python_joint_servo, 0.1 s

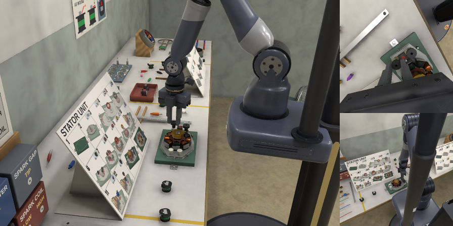R joints 3 44 116 1 19 -79, 376 -14 873, 0 1 -100, -97 25 0, 25. Torso joints 587. Base. Camera 148 1086 1483, 19 -87 -46, -97 -22 2
arm.servo_j([0.050, 0.773, 2.032, 0.021, 0.336, -1.384])
arm.gripper.move(0.025)
torso.move(0.587)
base.move(0.000, 0.000, 0.000)

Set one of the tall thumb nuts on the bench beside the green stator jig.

arm.servo_j([0.055, 0.729, 2.033, 0.018, 0.380, -1.385])
arm.gripper.move(0.021)
